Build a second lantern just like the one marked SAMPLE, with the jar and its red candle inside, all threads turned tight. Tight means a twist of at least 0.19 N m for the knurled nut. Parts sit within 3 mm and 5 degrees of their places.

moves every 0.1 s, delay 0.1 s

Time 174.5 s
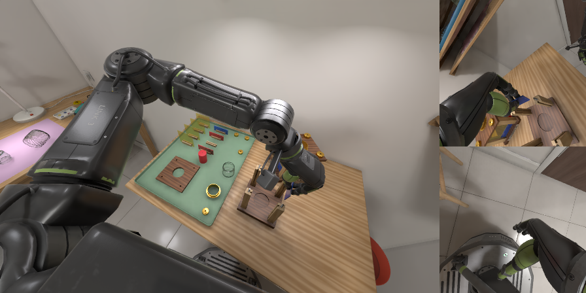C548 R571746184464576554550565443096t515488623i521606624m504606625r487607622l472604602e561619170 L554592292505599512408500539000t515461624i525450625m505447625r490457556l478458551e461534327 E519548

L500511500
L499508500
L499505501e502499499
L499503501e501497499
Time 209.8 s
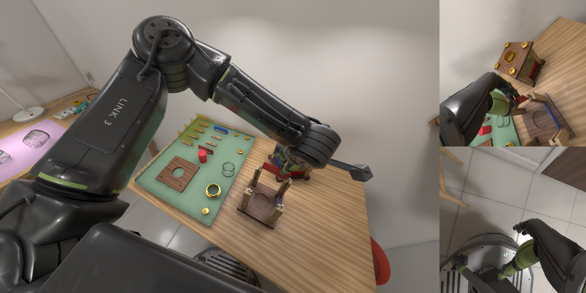C548 R571746184464576554550565443096t515488623i521606624m504606625r487607622l472604602e561619169 L555599311488599499453493412000t515461624i525448625m506447625r490457556l478458551e483522317 E519548

L501500504
hold
L498500498
L496500495
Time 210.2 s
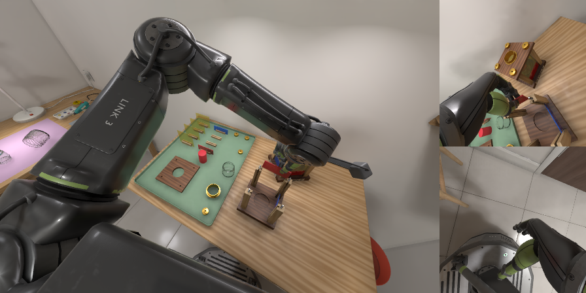C548 R571745184464576554550565443096t515488623i521606624m504606625r487607622l472604602e561619169 L556599312488599499453493412000t515461624i525448625m506447625r490457556l478458551e483522317 E519548

hold
L498500500
L500500503
L502500506t503485495m499508496
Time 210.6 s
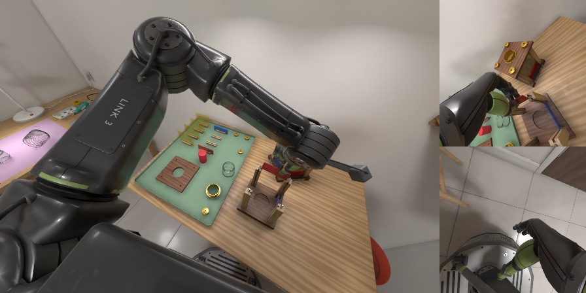C548 R571745184464576554550565443096t515488623i521606624m504606625r487607622l472604602e561619169 L555600311488599499453493412000t515461624i525448625m506447625r490457556l478458551e483522318 E519548

hold
L500500501
L498500497
L496500495
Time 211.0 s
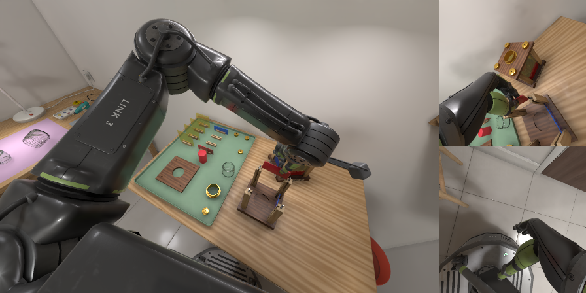C548 R571745184464576554550565443096t515488623i521606624m504606625r487607622l472604602e561619169 L556600312488599499453493412000t515460624i524448625m506447625r490457556l478458551e483523318 E519548

L496500496
L498500500
L501500504
L502500506
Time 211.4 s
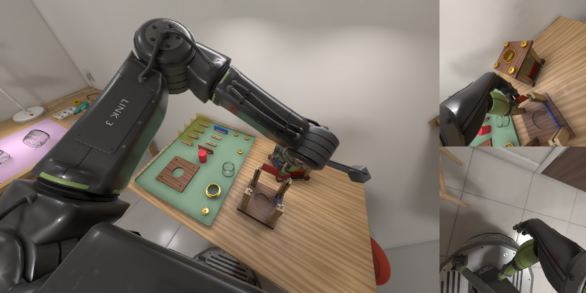C548 R571745184464576554550565443096t515488623i521606624m504606625r487607622l472604602e561619169 L555600311488599499453493412000t515461624i525448625m506447625r490457556l478458551e483523318 E519548

L502500504
L500500501
L497500498
L496500496
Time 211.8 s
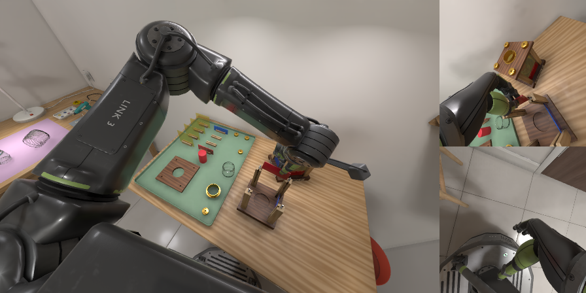C548 R571745184464576554550565443096t515488623i521606624m504606625r487607622l472604602e561619169 L556600312488599499453493412000t515461624i524448625m506447625r490457556l478458551e483523318 E519548

L498500497
L501500500501499500500
L502500500501498500500
L501499499501497499500e504504500
